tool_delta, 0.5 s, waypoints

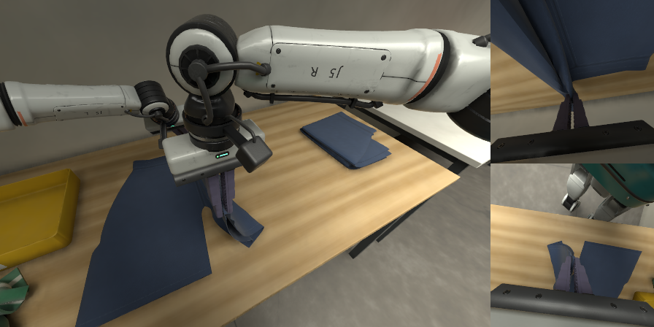R -43 316 200, -2 100 -2, -90 -3 -44, 9. L -210 401 551, -2 80 61, -97 13 -21, 6. Base. Head 6 45. Camera 1313, 0 70 71, 100 0 0

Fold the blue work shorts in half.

R501498500500500500496 L500496501501500501501 B500500506
